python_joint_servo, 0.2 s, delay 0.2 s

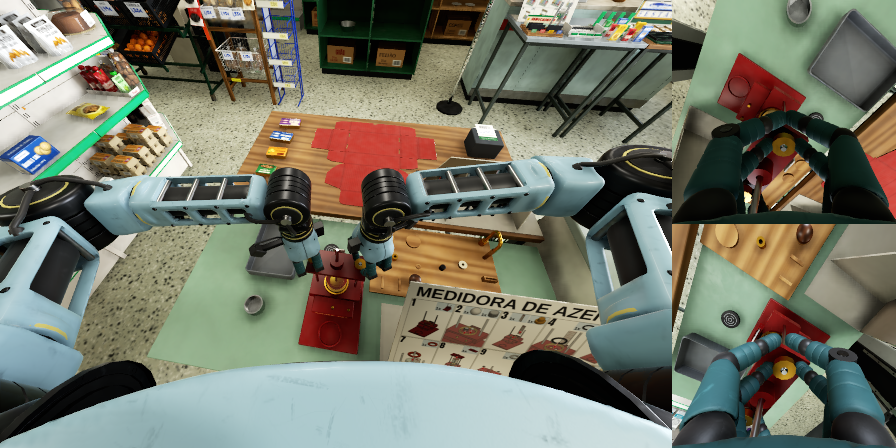R joints 87 37 -98 127 -99 83 67, 335 -78 252, 0 0 -100, -92 -39 0, 3, tips 18 -10 129, 19 9 129, -19 19 131, -19 -19 131. L joints 77 34 -89 124 -102 91 112, 340 64 251, 0 0 -100, 92 38 0, 0, tips 19 7 126, 19 -4 125, -19 -18 131, -19 18 130. Torso joints 802. Base. Camera 124 -1 729, 55 -1 -84, -2 -100 0
right.servo_j([1.513, 0.652, -1.716, 2.214, -1.720, 1.455, 1.178])
right.gripper.move(0.003)
right.move_thumb(0.018, -0.010, 0.129)
right.move_index(0.019, 0.009, 0.129)
right.move_middle(-0.019, 0.019, 0.131)
right.move_ring(-0.019, -0.019, 0.131)
left.servo_j([1.345, 0.601, -1.558, 2.162, -1.788, 1.581, 1.954])
left.gripper.move(0.000)
left.move_thumb(0.019, 0.007, 0.126)
left.move_index(0.019, -0.004, 0.125)
left.move_middle(-0.019, -0.018, 0.131)
left.move_ring(-0.019, 0.018, 0.130)
torso.move(0.802)
base.move(0.000, 0.000, 0.000)

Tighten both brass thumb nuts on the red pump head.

right.servo_j([1.477, 0.659, -1.693, 2.265, -1.740, 1.478, 2.162])
right.gripper.move(0.000)
right.move_thumb(0.018, 0.003, 0.123)
right.move_index(0.019, -0.011, 0.118)
right.move_middle(-0.019, -0.010, 0.116)
right.move_ring(-0.019, 0.011, 0.116)
left.servo_j([1.402, 0.588, -1.597, 2.104, -1.759, 1.543, 0.976])
left.move_thumb(0.019, -0.002, 0.122)
left.move_index(0.019, 0.010, 0.117)
left.move_middle(-0.019, 0.013, 0.115)
left.move_ring(-0.019, -0.012, 0.115)
